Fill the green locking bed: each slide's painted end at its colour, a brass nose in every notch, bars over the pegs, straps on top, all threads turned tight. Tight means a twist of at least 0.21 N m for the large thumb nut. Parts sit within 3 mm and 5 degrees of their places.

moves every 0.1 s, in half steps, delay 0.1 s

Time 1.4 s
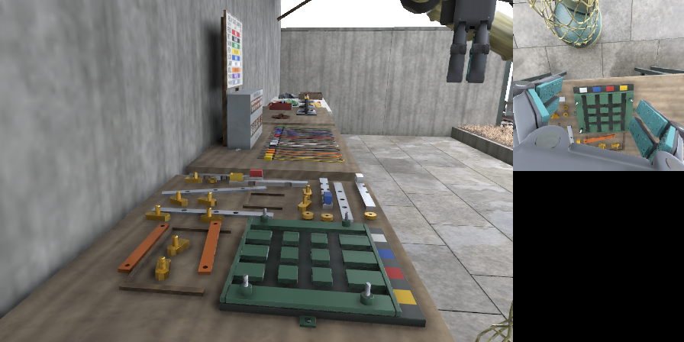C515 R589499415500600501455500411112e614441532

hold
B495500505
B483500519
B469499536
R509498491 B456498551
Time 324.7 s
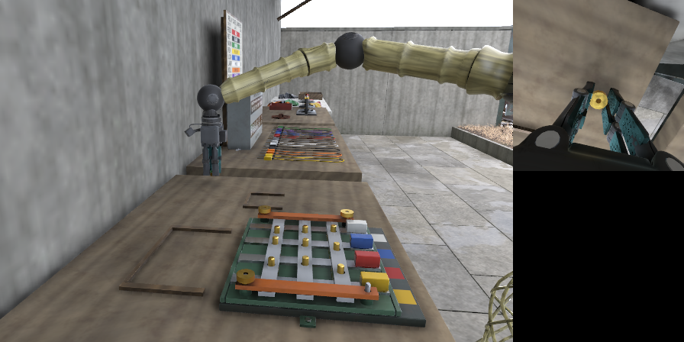C515 R465572551500600500509500600025e577479572

R541450410500454500500
R549478394500444498500
R551492387500436498500
R553498387500430498500
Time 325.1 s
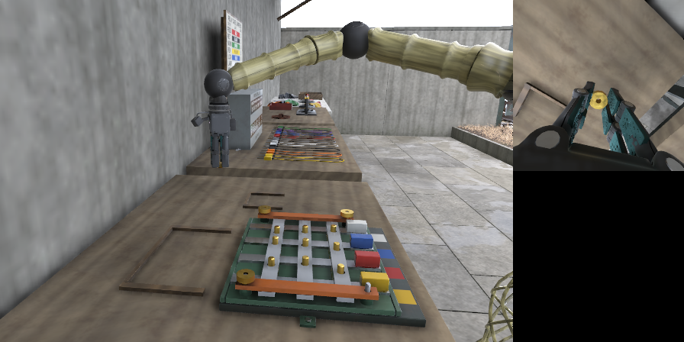C515 R474562531500600500474500596025e580471574

R553498385500424498500
R551500387500422498500
R549502392498422498500
R549500394498422500500
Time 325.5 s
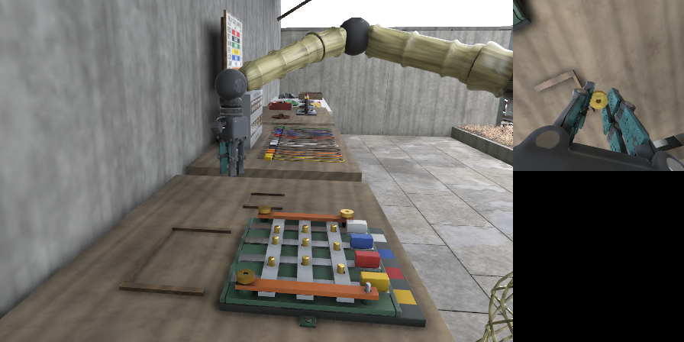C515 R485562507500600501426500567025e579468572

R548500398498422500500
R546500400500422498500e480504474
R544500402500422498500
R544500404500422500500
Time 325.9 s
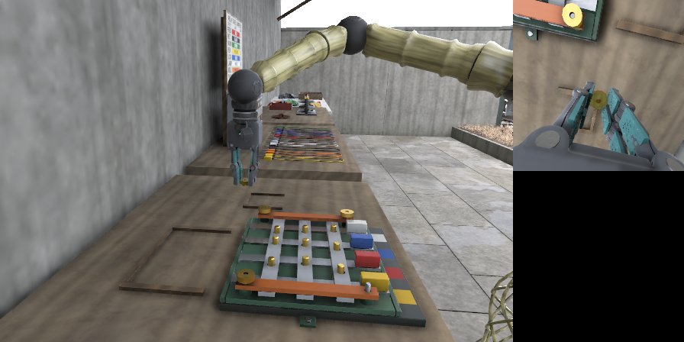C515 R495562485500600501401500513025e576468566

R544498404500422500500
R544498404500422500500
R544500404500422498500
R544500406498422498500
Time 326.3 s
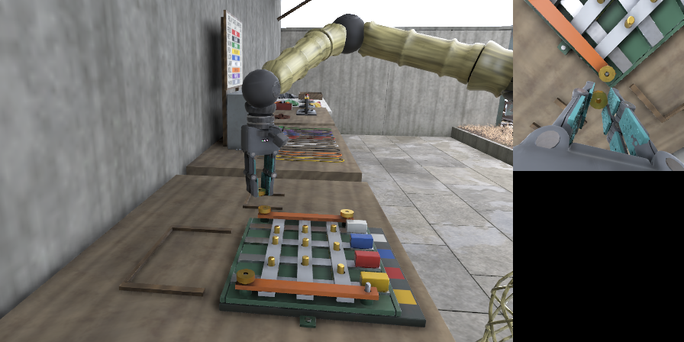C515 R505562461500600501414501449025e569467555

R544498406498422500500
R544498404498420500500
R544500402500420500500
R544500402500422500500
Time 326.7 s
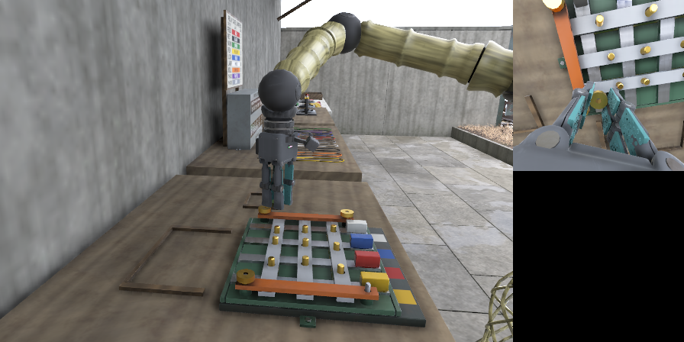C515 R515562441500600500458500409025e563468544

R548500400500422500500
R550498398500422500500e474512434
R549500394500422500500
R549500392498424500500
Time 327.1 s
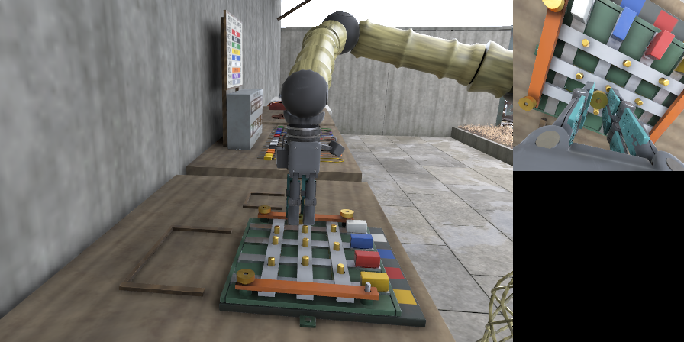C515 R524562421500600501509501400025e559469532

R551498389498426500500
R553498389500428500500
R553500387500432500500
R549500394500442500500
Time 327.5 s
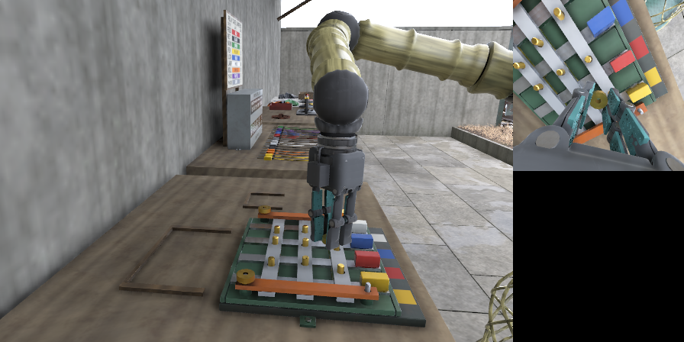C515 R535562397500600501561501421025e554471513

R544502406498452500500
R534508429498464500500
R520518456498480500500
R510516479498492500500
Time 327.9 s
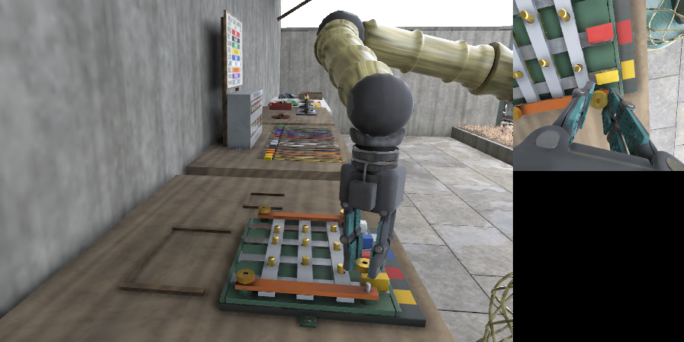C515 R543564379500600501583501444025e552474495

R503508494
R500502500500500500500
hold
hold
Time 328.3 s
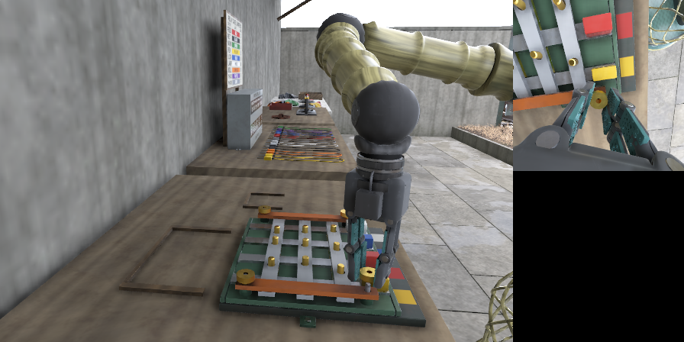C515 R544566377500600500584500446025e551475492

hold
hold
R500498502
R500500502
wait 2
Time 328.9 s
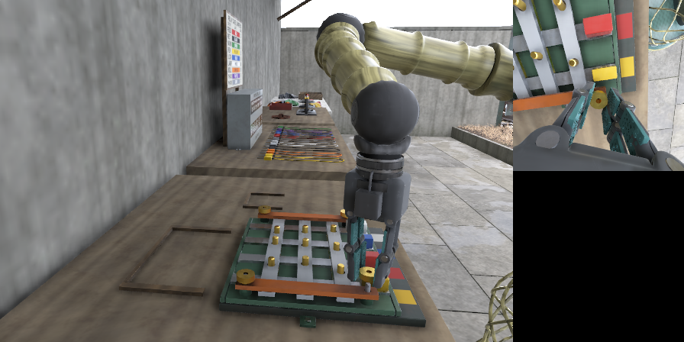C515 R544566377500600500584500446025e551475492

hold
R502500500
R502504500500500498500
R500508500
R500510500
R500512500
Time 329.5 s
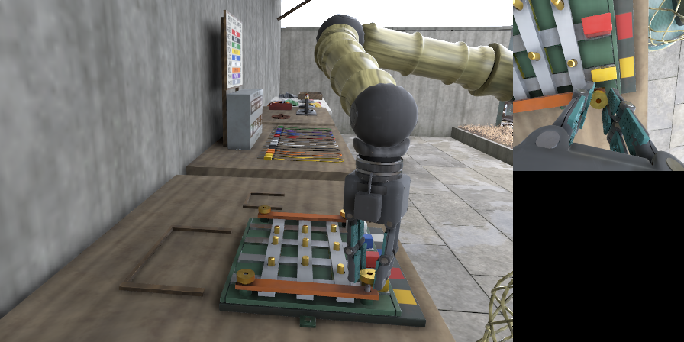C515 R544567377501600500584500446025e551476492

R502512500
hold
hold
R502502502502542500500
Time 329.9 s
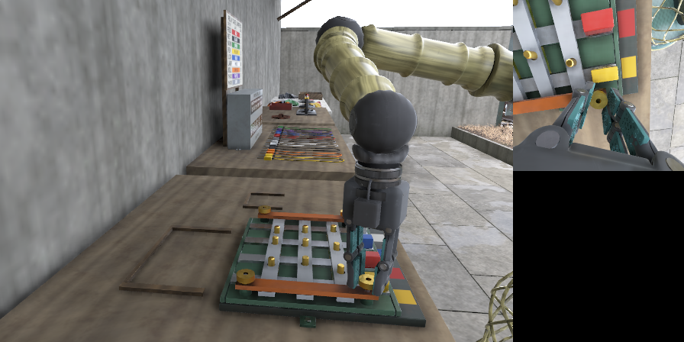C515 R544569377500600500584500446025e551477492

R502502502502586500500
R502502502502602500500
R502502502502602500500
R502502502502602498500
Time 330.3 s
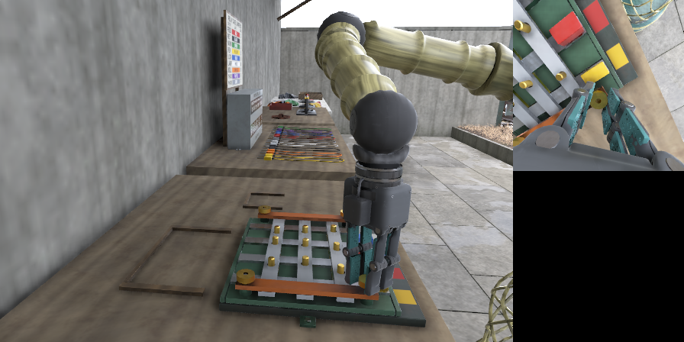C515 R544569377500600500548500412025e552474491

R502502502502602498500
R502502502502602500500
R502502502502604500500
R502502500502604500500
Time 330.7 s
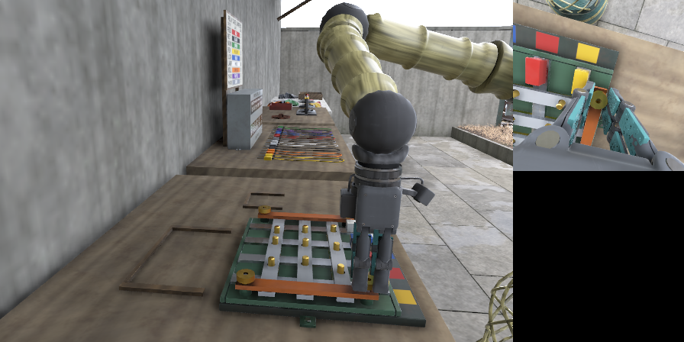C515 R544569377500600500474500403025e553470489

R502502500502604500500
R502502502502606498500
R502502502502608498500
R502502502502606500500
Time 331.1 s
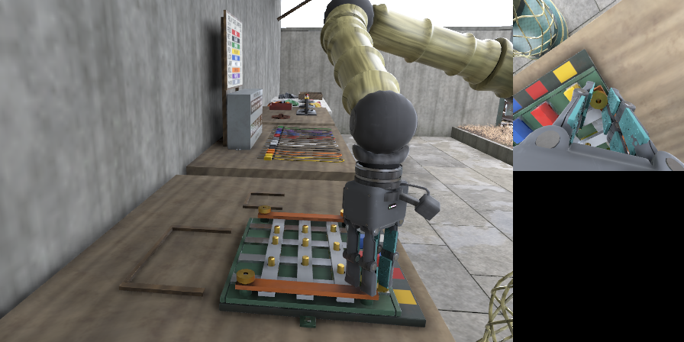C515 R544569377500600500413500450025e554464487

R502502500502606500500
R502502500502608498500
R502502500502608498500
R502502500502606500500
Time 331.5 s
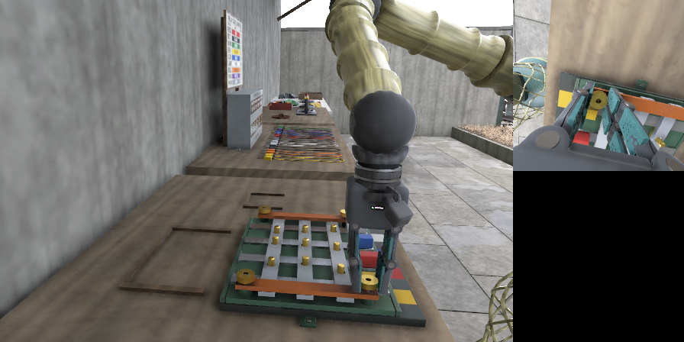C515 R544569377501600500404501528025e557457483

R502500500502606500500
R502500500502608500500
R502500500502610500500
R502500500502612500500e529452461
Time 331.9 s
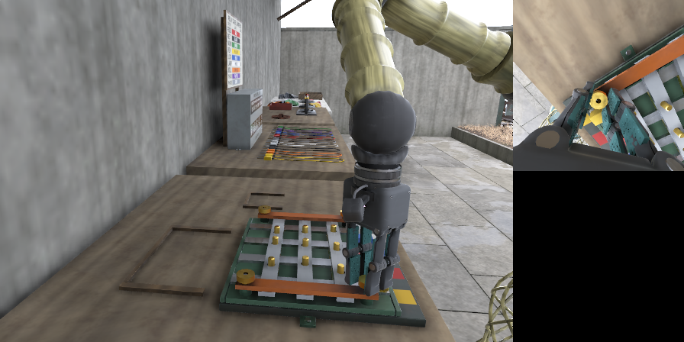C515 R544569377501600500454500589025e561449478

R502502500502612500500
R502502500502612500500
R502502500502614500500e540452449
R502502500502616500500
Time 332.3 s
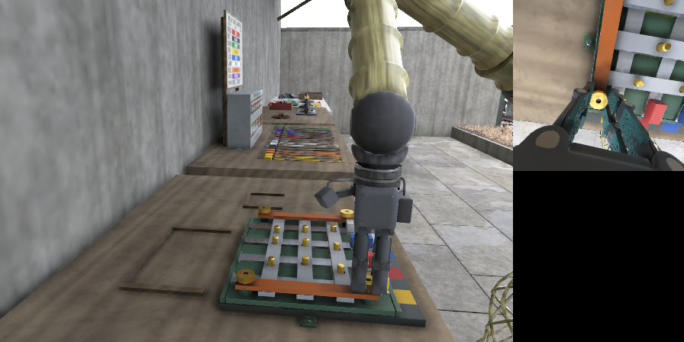C515 R544569377501600500536500593025e567439470

R502502500502618500500
R502502500502618500500
R502502500502614500500e551460434
R502500500502576500500
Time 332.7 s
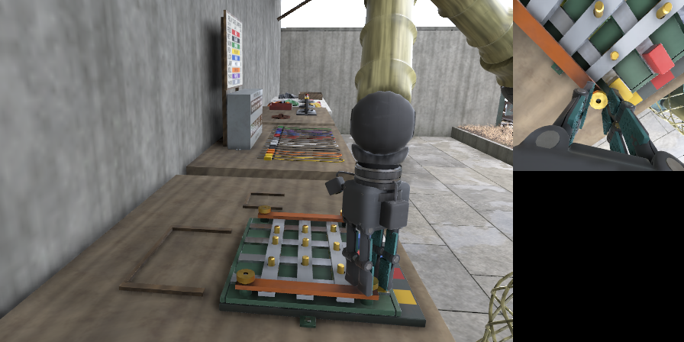C515 R544569377500600499595500531025e576429459

R502500500502530500500
hold
hold
R502500500502478500513
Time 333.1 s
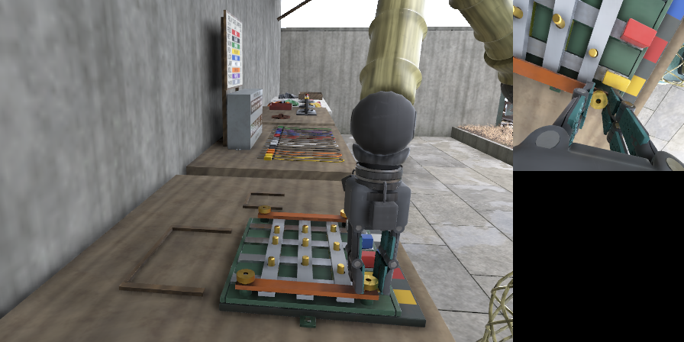C515 R544569377500600500600500497025e581426453

R502500500502452500500
R502500500500420498500
R498498500498396498500
R498498500498384500500e455542558
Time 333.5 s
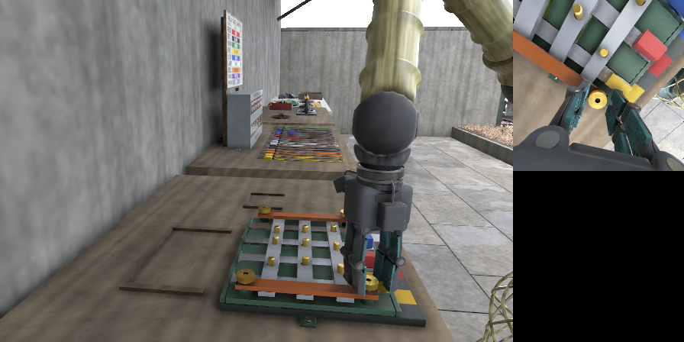C515 R544569377500600501595500530038e577429458

R500496500500382500500
R502496500500384500500
R500498500498386500500
R498500500498388500500e469544539
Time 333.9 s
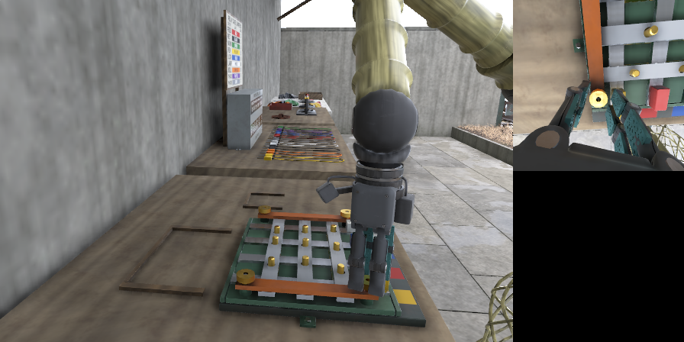C515 R544568377501600501537499593038e567439470

R500498500500388500500
R502498498500390500500
R502500500500392500500
R498500502498392500500
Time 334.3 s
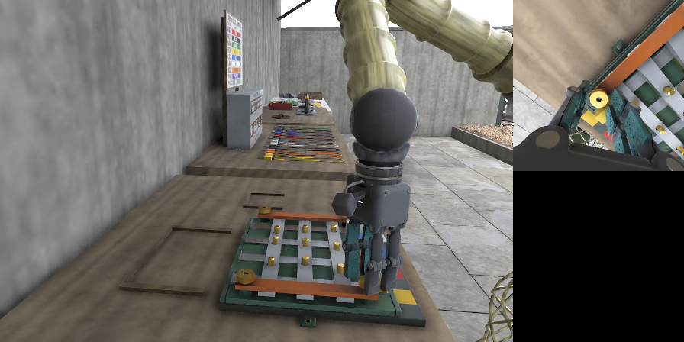C515 R544568377501600501455500589038e561449478

R500500500498392500500
R500500500500394500500
R502500500500394500500
R502502498500394500500
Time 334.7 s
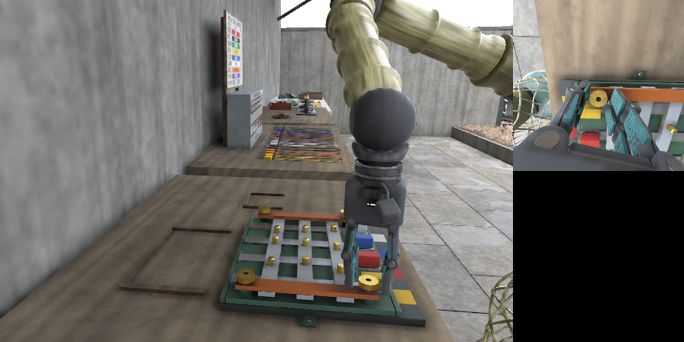C515 R544568377501600501404500529038e557458484

R500500500500394500500
R500500500500396500500e491526513
R500500498498398500500
R500502500500398500500
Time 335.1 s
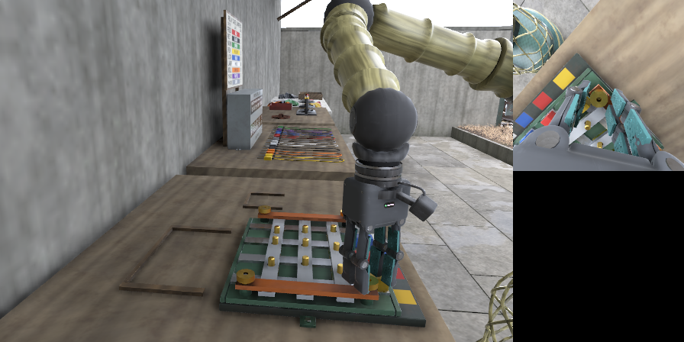C515 R544568377500600501412501452038e554465487

R500500500500398500500
R500500500500398500500
R502500500498396500500
R502500500500396500500
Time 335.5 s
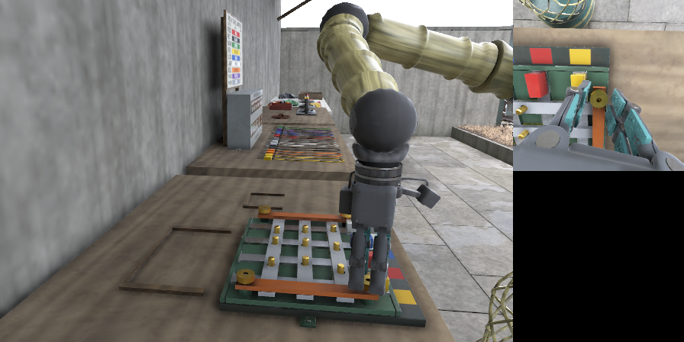C515 R544568377500600501471501404038e552471490

R502500500500398500500
R500500500500398500500
R500500500500398500500
R500500500500398500500
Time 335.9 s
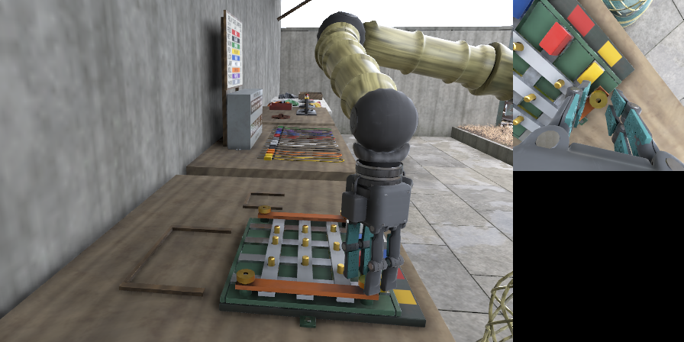C515 R544568377500600501547500412038e551476491

R500500500498398500500
R500500500498416500500
R500500500500456500500
hold
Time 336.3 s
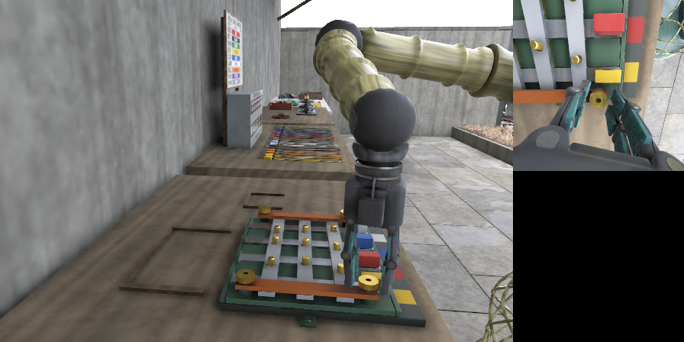C515 R544568377500600500593500464038e551479493

hold
hold
R500500500500512500462
R500500500500530500500
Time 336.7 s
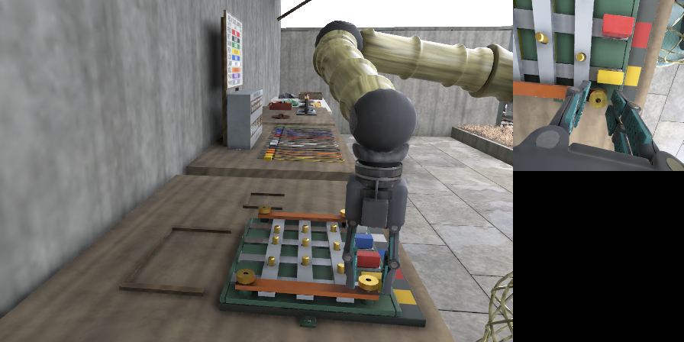C515 R544568377500600500595500469038e551480493

R502500500500560500500
R502498500502588500500
R502498500502600500500
R502498500500602500500
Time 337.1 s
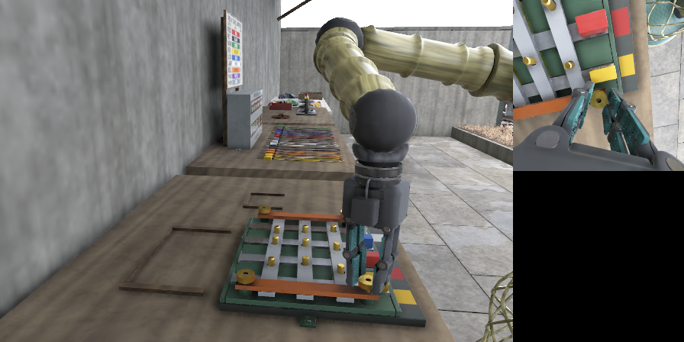C515 R544568377500600500574500433026e551477492

R502500500500604500500
R502500500502604500500
R500498500502602500500
R500498502500602500500
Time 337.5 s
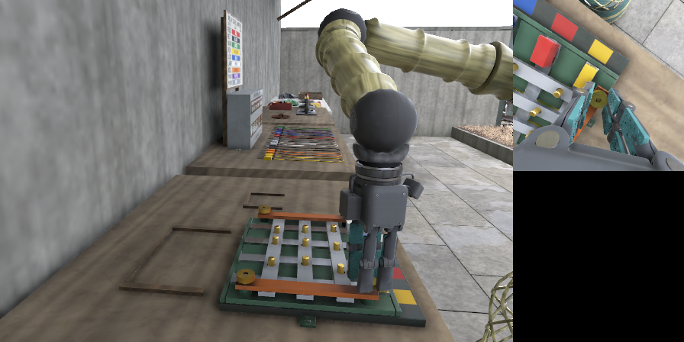C515 R544568377500600500505500400026e552473490

R502500502500604500500
R502500502502604500500
R502498500502602498500
R502498500502602498500
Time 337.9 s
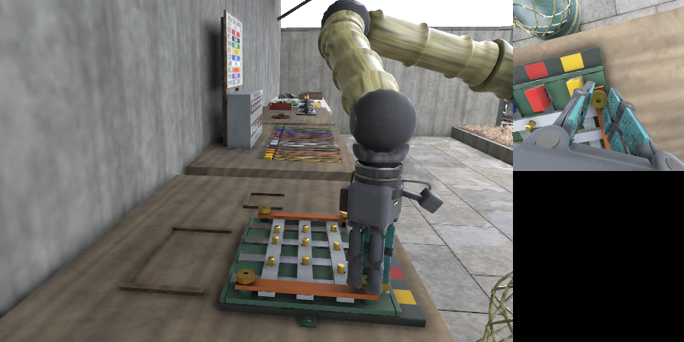C515 R544568377500600500434500425026e553467488

R502498502502604500500
R502498502502604500500
R502500500502604500500
R502500500502606500500
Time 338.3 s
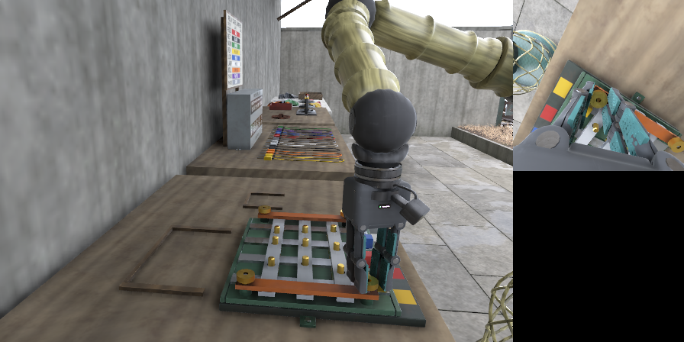C515 R544568377501600500400501503026e556460485

R502500500500608500500
R502500500502608500500
R502500500502608500500
R502498500502608500500e524454470
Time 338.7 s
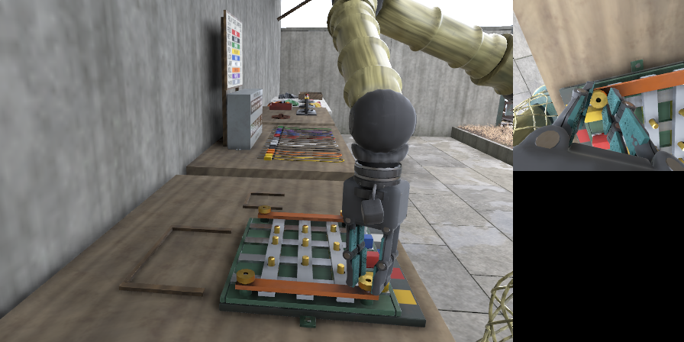C515 R544568377501600500426500568026e558454482

R502498500502608500500
R502500500502610500500
R502500500502612500500
R502500500502612500500e536448455
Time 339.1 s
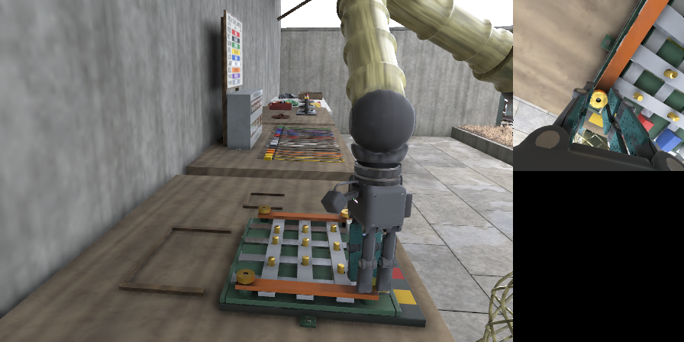C515 R544568377501600500500500600026e563445475

R502500500502614500500
R502500500502616500500
R502500500502618500500
R502500500502618500500
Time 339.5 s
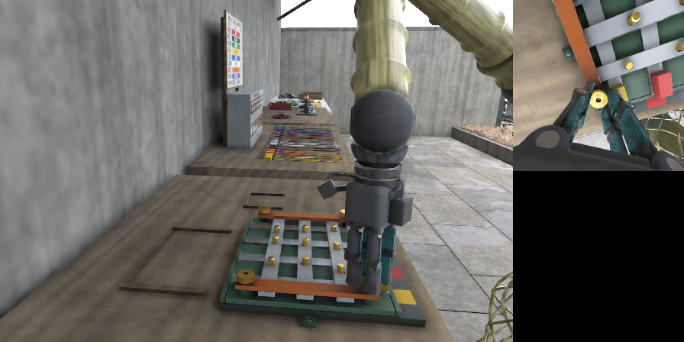C515 R544568377501600499576500565026e571435466

R502498500502594500500
R502498500502548500500
R502498500502514500500
hold
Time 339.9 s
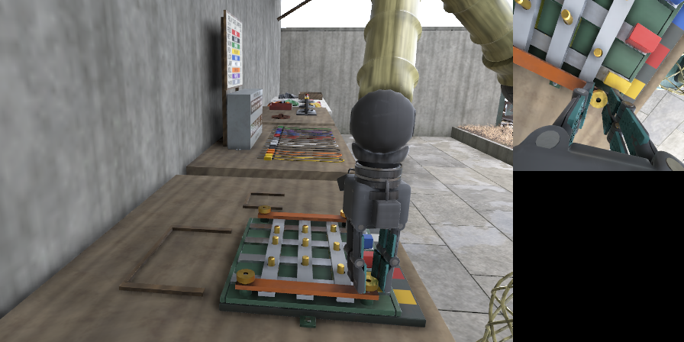C515 R544568377500600500600500505026e578428457

hold
R502498500500484500512
R502498500500464500500
R502498500500430500500
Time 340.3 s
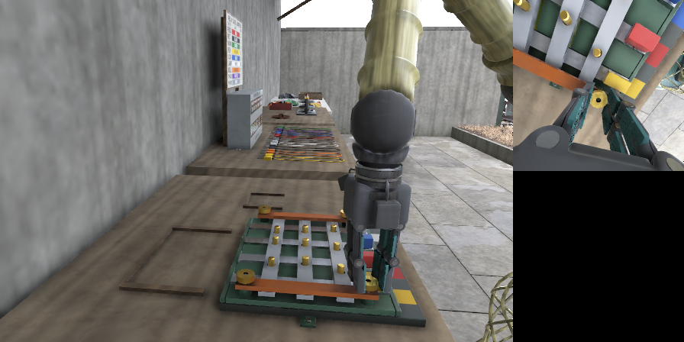C515 R544568377500600500600500508026e578428457

R500500500500398500500e460536545
R498502500500384500500
R498500500500382500500
R500500500500386500500
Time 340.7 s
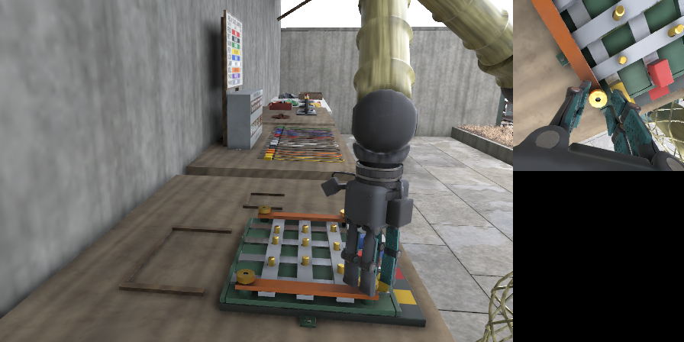C515 R544568377500600500572499569038e571435466

R500500500498388500500
R500500500498390500500e471544539
R500500500500392500500
R502500500500392500500
